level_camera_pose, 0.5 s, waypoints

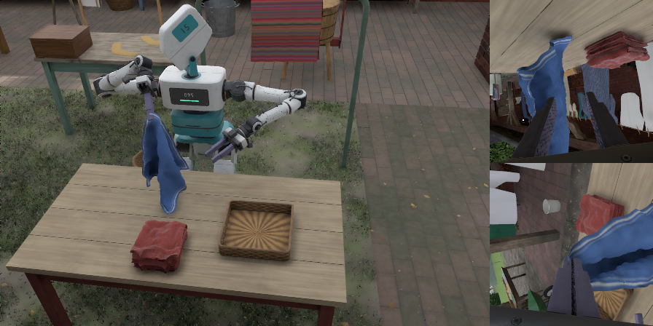R -412 878 1486, 18 59 -79, 9 79 61, 2. L -187 1122 1538, -77 31 -56, 59 0 -81, 45. Base. Camera 2106, -2 60 80, 100 3 0
R397720622518559421509579561002 L453780635423531444559500419045 B500500500

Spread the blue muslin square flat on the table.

R397720622518559421510579561000
